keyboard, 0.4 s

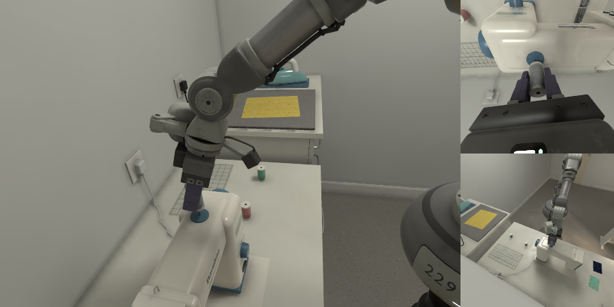R -112 354 412, -33 95 2, -6 0 -100, 30. Camera 1417, -5 53 85, 99 10 0

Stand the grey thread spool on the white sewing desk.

> d18 r53 w23 e3 x10
